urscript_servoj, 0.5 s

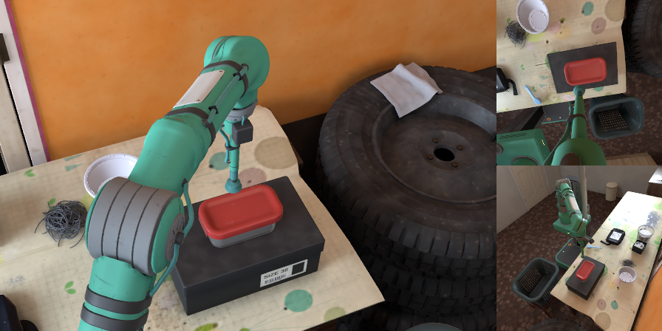R joints -49 34 -1 70 -27 92 -68, 474 480 304, 0 0 -100, 100 0 0, 40. Torso joints 539. Camera 129 -329 1356, 28 60 -75, 92 -39 3
servoj([-0.8576, 0.5902, -0.0140, 1.2262, -0.4748, 1.5999, -1.1866])
rq_move(0)
set_torso([0.539])

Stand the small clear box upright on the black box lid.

halt
